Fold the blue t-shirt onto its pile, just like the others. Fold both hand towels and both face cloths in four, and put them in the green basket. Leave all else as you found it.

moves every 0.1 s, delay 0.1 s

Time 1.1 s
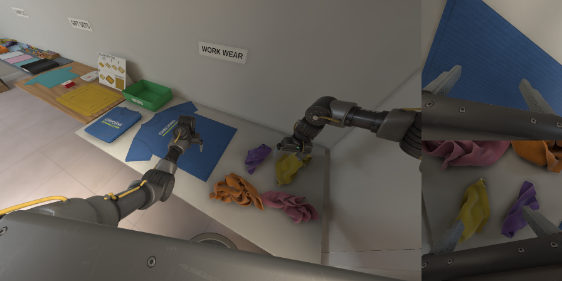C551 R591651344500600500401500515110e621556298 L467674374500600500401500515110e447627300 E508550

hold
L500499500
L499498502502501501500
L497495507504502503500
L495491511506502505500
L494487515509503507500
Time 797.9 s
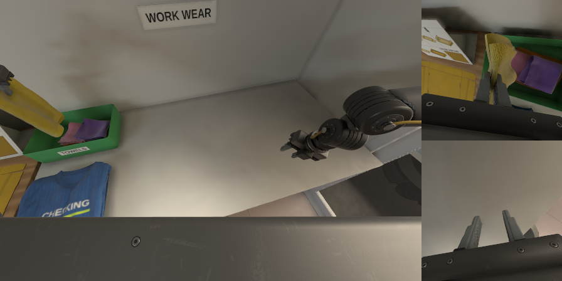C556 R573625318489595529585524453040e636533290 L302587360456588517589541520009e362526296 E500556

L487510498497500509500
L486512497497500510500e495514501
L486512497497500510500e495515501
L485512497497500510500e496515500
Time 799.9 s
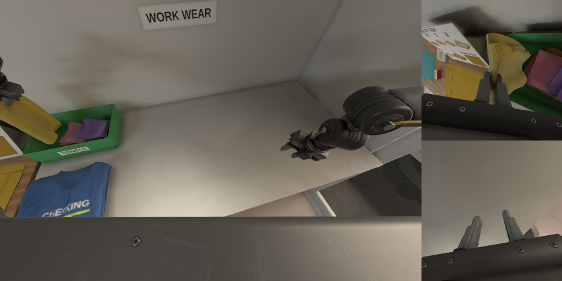C556 R573625318489595529585524453040e636533290 L291596358436576510577562516009e360535297 E500556

hold
hold
hold
hold
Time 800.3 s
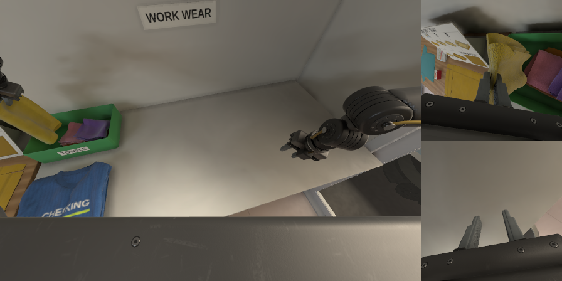C556 R573625318489595529585524453040e636533290 L291596358436576510577562516009e360535297 E500556

hold
hold
L500503500
L501508501
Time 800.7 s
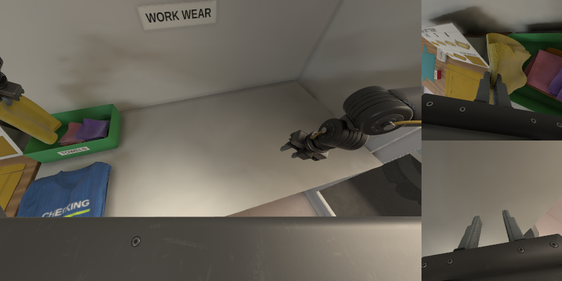C556 R573625318489595529585524453040e636533290 L291596358436576510577562516009e360536297 E500556

L501513501499499501500
L502515502
L503514502
L505511502499499500500
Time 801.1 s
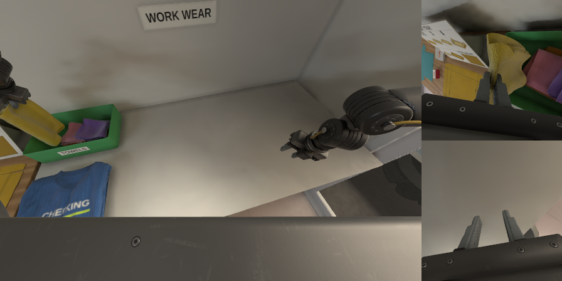C556 R573625318489595529585524453040e636533290 L292602359436576509576563516009e361539298 E500556

L507508502
L511506503499499500500
L514505504
L516505505499499500500
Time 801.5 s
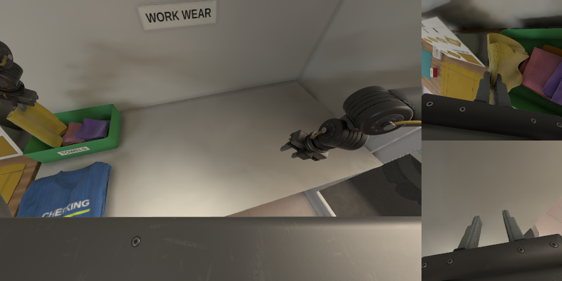C556 R573625318489595529585524453040e636533290 L296606360436577507577562517009e363540301 E500556

L516504505
L516504505498499500500
L516505504
L515506504
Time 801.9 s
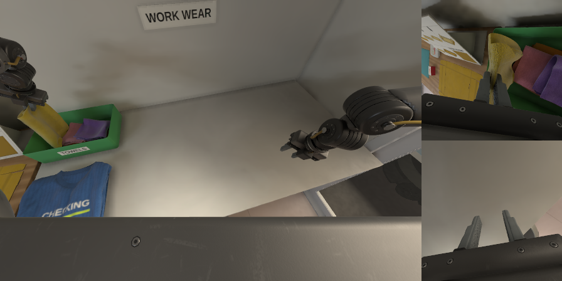C556 R573625318489595529585524453040e636533290 L303608363437577505577562516009e365541303 E500556

L514506504499499501500
L514506504
L514506504499499500500
L513506504
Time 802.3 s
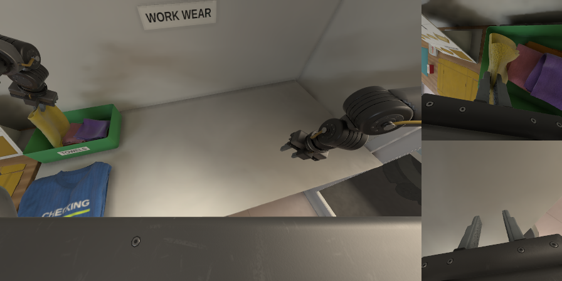C556 R573625318489595529585524453040e636533290 L309610364437577504577562517009e367542305 E500556

L513507504499499500500
L513507504
L511506503499499500500
L508504502
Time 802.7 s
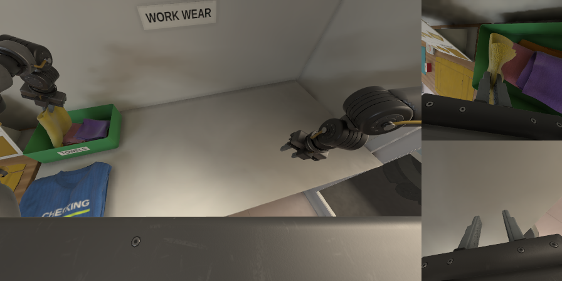C556 R573625318489595529585524453040e636533290 L314613366437578502577562517009e370544308 E500556

hold
hold
hold
hold
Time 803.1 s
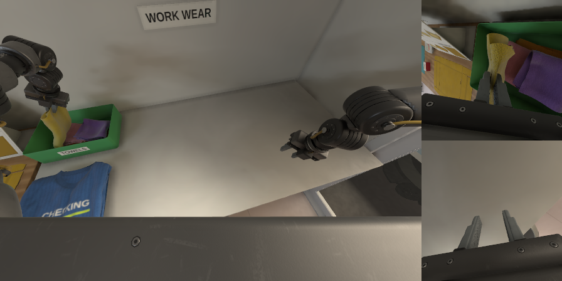C556 R573625318489595529585524453040e636533290 L315614366437578501577562517009e371544309 E500556

hold
hold
hold
hold
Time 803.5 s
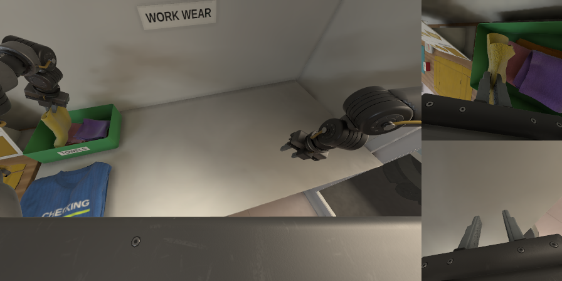C556 R573625318489595529585524453040e636533290 L315614366437578502577562517009e371544309 E500556

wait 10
L503501501499500501500
L506504501
L508507502499500502500
L510508503499499502500
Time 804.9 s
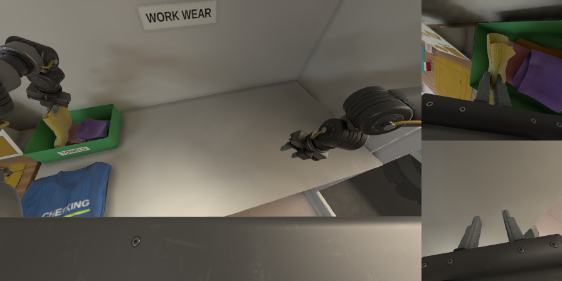C556 R573625318489595529585524453040e636533290 L316615366437578501577562516009e372545310 E500556

L511509503499499502500
L512510503
L511510503499500502500
L511509503498499502500
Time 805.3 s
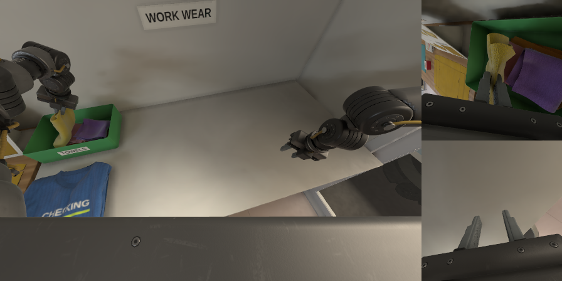C556 R573625318489595529585524453040e636533290 L321619368435576500575564516009e376548312 E500556

L511509503
L511510503499499502500
L511510503499500502500
L510510502499500502500
